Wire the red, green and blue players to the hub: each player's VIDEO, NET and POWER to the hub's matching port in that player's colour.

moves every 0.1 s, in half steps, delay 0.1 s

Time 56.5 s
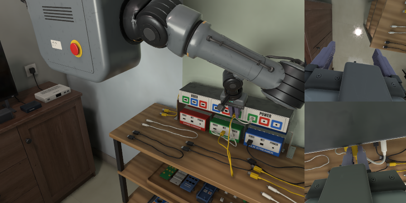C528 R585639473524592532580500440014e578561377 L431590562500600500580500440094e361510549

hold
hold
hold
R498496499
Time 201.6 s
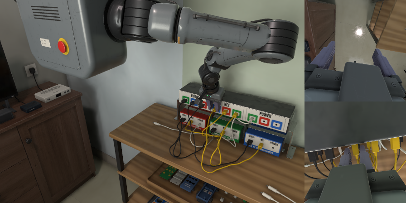C528 R565637487524591533580500440024e577542401 L420590570500600500580500440094e349510557

R454454495499480502500
R443464514499472502500
R441478528498468499500
R441488533498464499500
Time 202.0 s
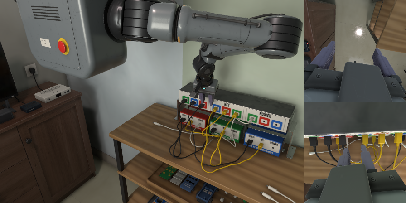C528 R555628487518591536589501454029e577539399 L420590570500600500580500440094e349510557

R441492535499464502500
R441496535499464502500
R441498535500464500500e504502546
R441498535500464500500
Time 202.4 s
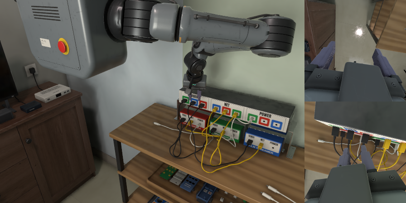C528 R542627494508592539598501480029e578540407 L420590570500600500580500440094e349510557

R442498535498464499500
R441500533498464499500
R441502533499464502500
R442508531499464502500
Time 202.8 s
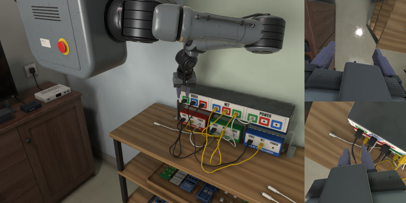C528 R529627502497592539600500507029e578541419 L420590570500600500580500440094e349510557

R441518533498464499500e492512558
R441534533498464499500e485518561
R441550533500464500500e480528559
R443566529500466500500
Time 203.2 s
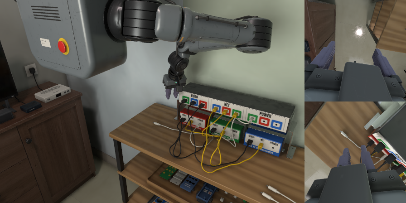C528 R516632509487593535594500534029e576545431 L420590570500600500580500440094e349510557

R446578526500468500500
R452586524500470500500
R457590522500474500500e463546547
R465580519500478500500
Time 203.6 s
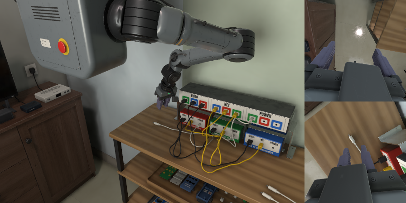C528 R505650515479593531583500556029e569555443 L420590570500600500580500440094e349510557

R474560514501484498500
R485536509500490500500
R495516502
hold
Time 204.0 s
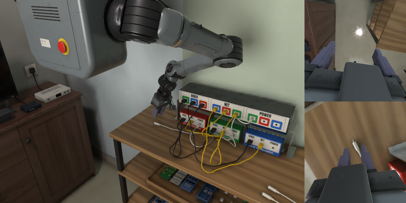C528 R500661518476593528576500564029e563561450 L419590570500600500580500440094e349510557

hold
hold
R498522504
R497546507499502497500
R494552504
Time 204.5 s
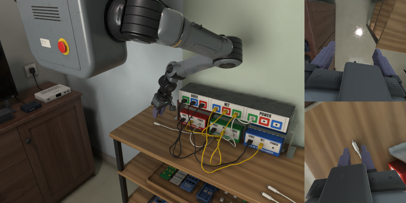C528 R500663518476593528577500564029e562563450 L420590570500600500580500440094e349510557

R497544503500502500486
R500536500
R500526500e491508505
R500514500
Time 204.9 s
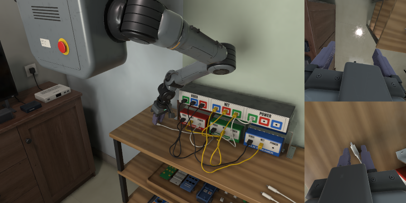C528 R499673519477593528577500563029e558569452 L420590570500600500580500440094e349510557

hold
hold
hold
hold
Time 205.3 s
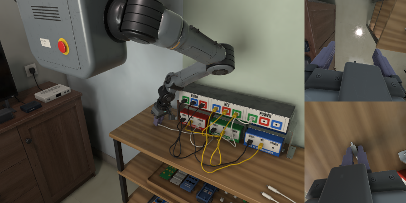C528 R499675519477593528577500563015e557569452 L420590570500600500580500440094e349510557

hold
R500500500501500498493
R500500500501500498493
R500500500500500500493
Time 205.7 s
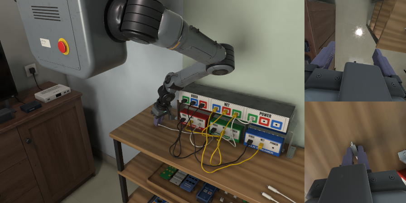C528 R499675519478593528577499563015e557569452 L420590570500600500580500440094e349510557

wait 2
R500500500500500500494
R500500500500500500495
R500500500500500500495
hold
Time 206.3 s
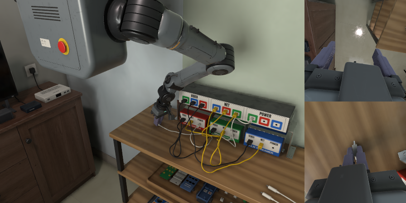C528 R499675519477593528577500563011e557569452 L420590570500600500580500440094e349510557

hold
hold
hold
R500486500
R500460500
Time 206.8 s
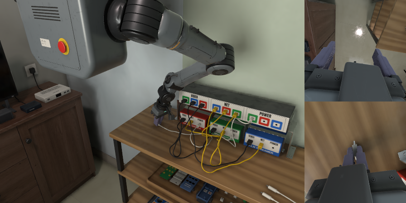C528 R499675519477593528577500563011e557569452 L420590570500600500580500440094e349510557

R503434499500504500500
R505416494500510500500e530460487
R510414487500520500500e532458482
R515426481500530500500
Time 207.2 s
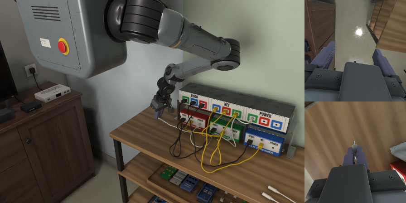C528 R500662518478593530580499560011e562563450 L420590570500600500580500440094e349510556

R518436475499534502500
R518440475499536502500
R521442477500538500500
R525444474500538500500
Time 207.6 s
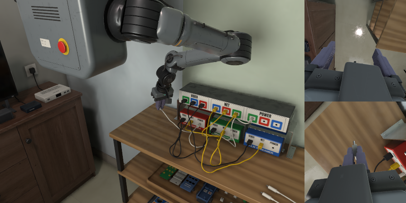C528 R503647513486593534592500539011e568557444 L420590570500600500580500440094e349510556

R529448469498536499500e517472481
R538454464498536499500e520470476
R552464458500536500500e519474458
R565476448500536500500e523476438
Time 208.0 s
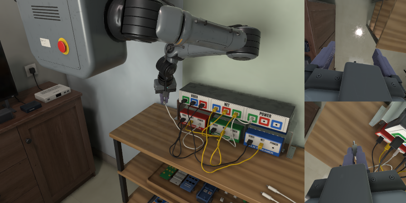C528 R510635507496593537599500512011e572551438 L420590570500600500580500440094e349510557

R574484443500534500500
R578490443500530500500
R579498441500528500500
R582500440500528500500
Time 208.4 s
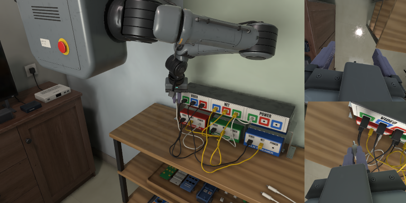C528 R526631495505593537599500486011e577547421 L420590570500600500580500440094e349510556

R582500440498526499500
R581500442500526500500e495470408
R581502442500526500500
R582500440500526500500
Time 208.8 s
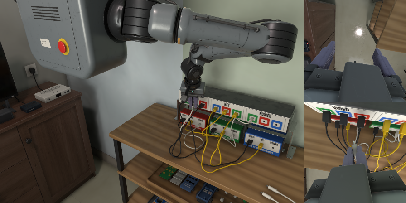C528 R544631482513593535594500466011e577542400 L420590570500600500580500440094e349510556

R582500440500526500500
R581500442500526500500
R574500448500524500500
R558498458498520499500
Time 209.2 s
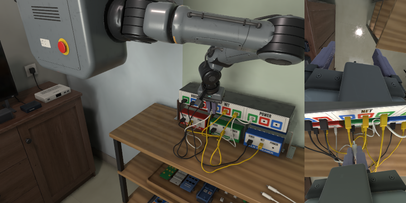C528 R561631469519593532585500448011e573536382 L419590570500600500580500440094e349510556

R536500473499512497500
R516500490
R503500497500502500500
hold
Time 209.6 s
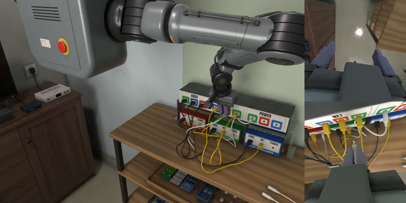C528 R570631462523593529580499440011e570534375 L420590570500600500580500440094e349510556

hold
R521502492
R544504480
R558504474
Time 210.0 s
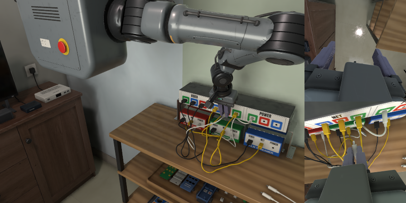C528 R572631462523593529580500439011e570534375 L419590570500600500580500440094e349510557

R563504472500498500500
R568504471
R568504471
R565506472499500502500
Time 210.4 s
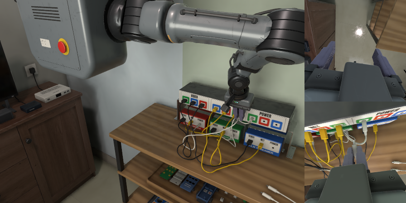C528 R585632456522593529580500440011e567531369 L420590570500600500580500440094e349510556

R564508474
R559516485
R550522496
R536524508
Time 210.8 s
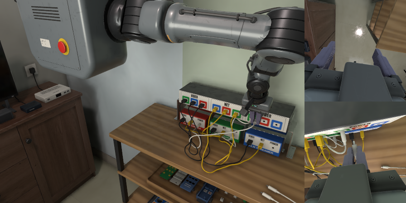C528 R599634451521593529580501440011e567531369 L420590570500600500580500440094e349510556

R526522512
R514514508
hold
hold
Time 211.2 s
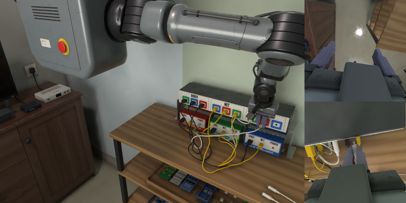C528 R605639453521593529580501440011e569533373 L420590570500600500580500440094e349510557

hold
R505498504501500498500
R509496509
R512496512501500498500
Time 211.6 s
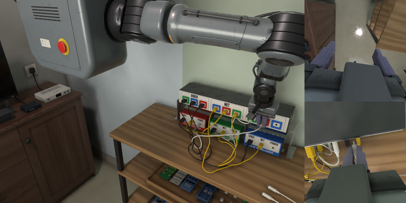C528 R606639453522593529580500440011e569533373 L419590570500600500580500440094e349510557

R511496514503500499500
R509496513503500497500
R514492517
R517490521504500495500
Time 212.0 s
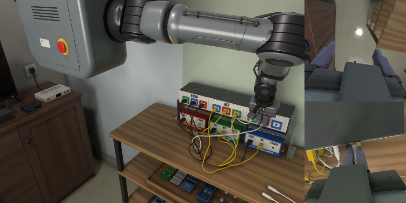C528 R607639455522593530580500440011e570534374 L419590570500600500580500440094e349510557

R518490523507500494500
R521488527
R523486528507500494500
hold
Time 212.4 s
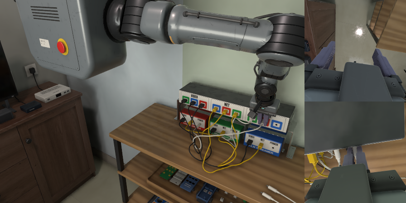C528 R608639456522593530580500440011e570535375 L419590569500600500580500440094e349510557

R520486524
R514490517506502496500
R508492510503502497500
R503496503500500500500
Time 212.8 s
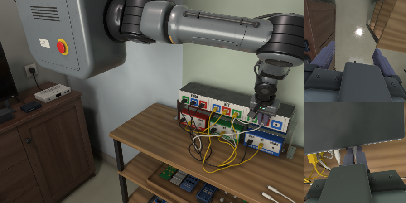C528 R608639456522593530580500440011e570535376 L419590569500600500580500440094e349510557

R499498497499500502500
R497500497
hold
hold
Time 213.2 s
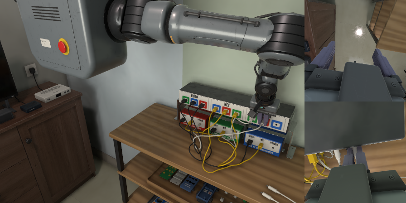C528 R608639456522593529580500440011e570534375 L420590570500600500580500440094e349510556

R497500497500500500510
hold
hold
hold
hold
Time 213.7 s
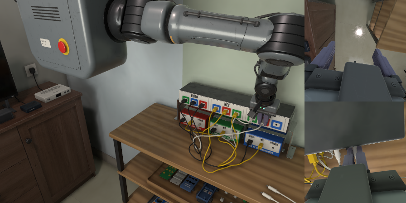C528 R608639456522593530580500440011e570534375 L420590570500600500580500440094e349510556

hold
hold
hold
R497488497
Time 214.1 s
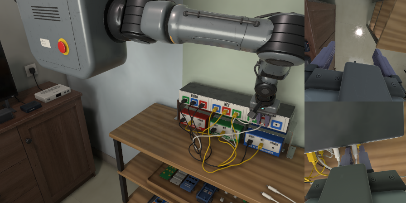C528 R607639455522593529580500440021e570534375 L420590570500600500580500440094e349510557

R489466486
R485456471500492500503
R483458455500480500500
R484472449500472500500
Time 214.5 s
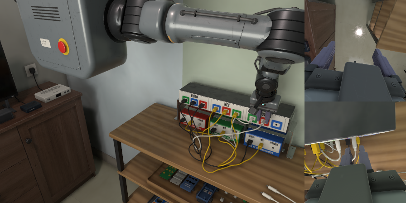C528 R605632451521593531582500443021e567531370 L420590570500600500580500440094e349510556

R487488450501468498500
R491500452503466499500e473490464 Le502500501
R492504450502464501500
R493504453502464501500
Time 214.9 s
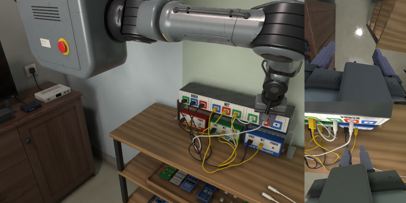C528 R602629440513593536594500465024e561527360 L420590570500600500580500440094e349510557

R491504452500466500500
R491508452501466498500
R492514450500464500500
R492520450502464501500
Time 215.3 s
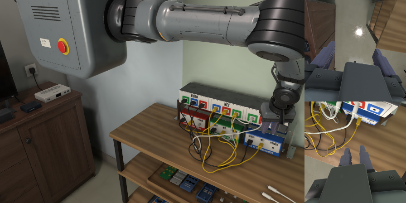C528 R600631429504592538600500492024e557525356 L420590570500600500580500440094e349510557

R492526450502466501500
R490534449500466500500
R490540449500464500500
R492546450502464501500
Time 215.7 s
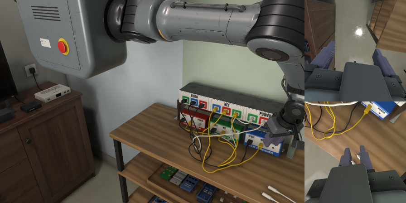C528 R598637418493592538598500518024e557524355 L420590570500600500580500440094e349510557

R492552450502464501500
R492554450501466498500
R490554449501466498500
R490554449500466500500
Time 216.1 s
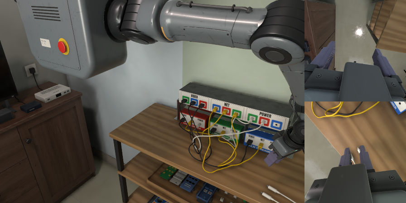C528 R597649407483592536590500544024e560527360 L420590570500600500580500440094e349510557

R492554450500466500500
R494548455500470500500
R494536464500476500500
R496522479500486500500
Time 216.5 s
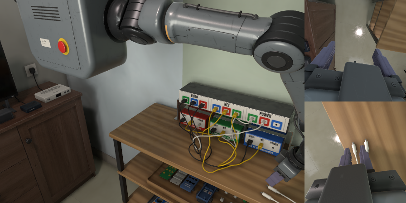C528 R595660397474591531577500564024e565533366 L420590570500600500580500440094e349510557

hold
R501502498
R502500501500500500500
hold
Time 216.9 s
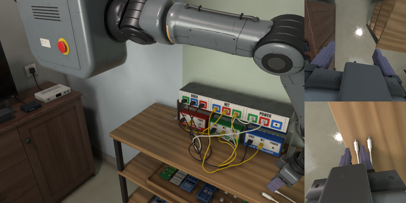C528 R594662395473591530574500567024e566535368 L420590570500600500580500440094e349510557

hold
R496522505
R494544508498502499500
R492550507498504499500
R497544503
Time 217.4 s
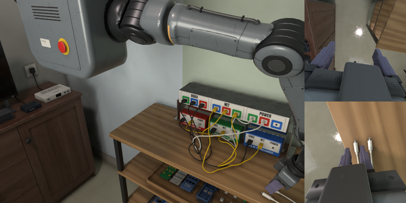C528 R594666396473591530574500567024e567538370 L420590570500600500580500440094e349510557

R500538500
R500528500
R500516500
hold
